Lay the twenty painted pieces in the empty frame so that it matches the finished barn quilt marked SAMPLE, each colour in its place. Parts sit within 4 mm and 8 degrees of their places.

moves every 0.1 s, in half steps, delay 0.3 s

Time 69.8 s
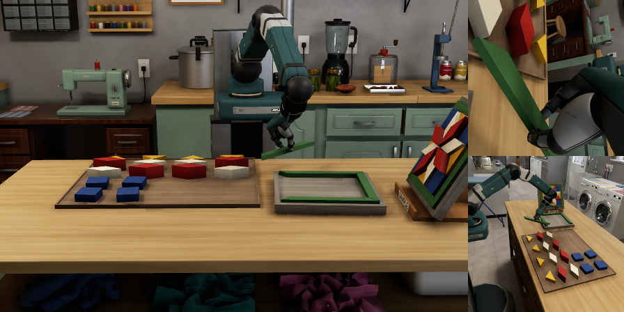C516 R537601645537589527429508570008t515531624i515564625m507544564e524510691

R399474440447450459500
R394492436439440469500
R395500432437434481500
R399498431437430496500
R401498432440428508500
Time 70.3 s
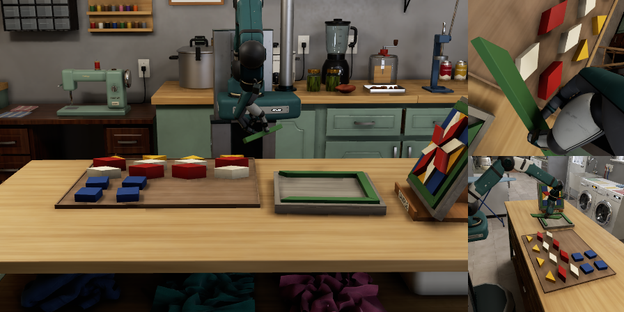C516 R512589630561578513421557524008t515531624i515564625m507544564e507496701

R404498435441426521500
R406502436446428531500
R411506440451432540500
R421520448459442543500
R433534456465452543500
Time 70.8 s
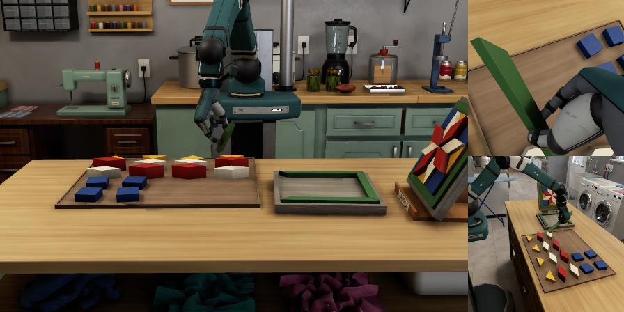C516 R488589613548587508427545448008t515531624i515564625m507544564e499494705

R453544470476468532500
R472548483486482521500
R488542491
R496530499497498503500
R500514500
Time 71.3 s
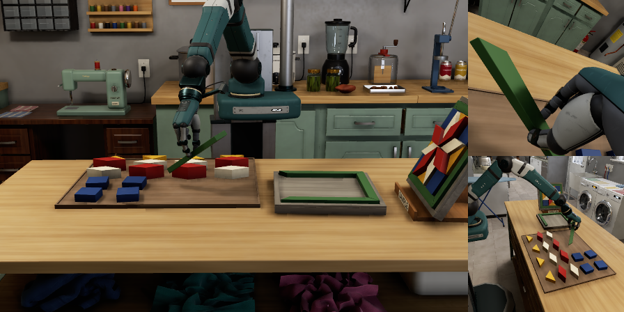C516 R470597601516599495451503413008t515531624i515564625m507544564e493497703

hold
hold
R500504500
R502510501
R509522499500498500500
